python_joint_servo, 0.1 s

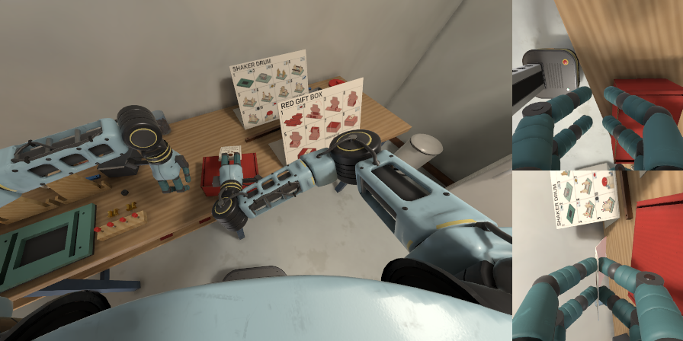R joints 73 6 -113 106 -3 -101 -68, 483 40 197, 96 0 -27, -27 0 -96, 0, tips 18 -6 130, 19 6 130, -19 6 130, -19 -6 130. L joints 80 59 -85 122 84 -89 -118, 401 198 197, 0 0 -100, 100 0 0, 12, tips 19 14 131, 19 -14 131, -19 -13 131, -19 13 131. Torso joints 813. Base. Head -5 56. Camera 125 -10 651, 55 -5 -83, -9 -100 0
right.servo_j([1.282, 0.103, -1.974, 1.857, -0.055, -1.766, -1.179])
right.gripper.move(0.000)
right.move_thumb(0.018, -0.006, 0.130)
right.move_index(0.019, 0.006, 0.130)
right.move_middle(-0.019, 0.006, 0.130)
right.move_ring(-0.019, -0.006, 0.130)
left.servo_j([1.395, 1.031, -1.490, 2.125, 1.458, -1.559, -2.052])
left.gripper.move(0.012)
left.move_thumb(0.019, 0.014, 0.131)
left.move_index(0.019, -0.014, 0.131)
left.move_middle(-0.019, -0.013, 0.131)
left.move_ring(-0.019, 0.013, 0.131)
torso.move(0.813)
base.move(0.000, 0.000, 0.000)
head.move(-0.087, 0.978)

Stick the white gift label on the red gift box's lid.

right.servo_j([1.281, 0.099, -1.973, 1.853, -0.053, -1.767, -1.180])
right.move_thumb(0.018, 0.001, 0.127)
right.move_index(0.019, -0.005, 0.125)
right.move_middle(-0.019, -0.005, 0.125)
right.move_ring(-0.019, 0.006, 0.124)
left.servo_j([1.394, 1.035, -1.490, 2.125, 1.458, -1.557, -2.056])
left.move_middle(-0.019, -0.014, 0.131)
left.move_ring(-0.019, 0.014, 0.131)
base.move(-0.001, -0.004, 0.000)
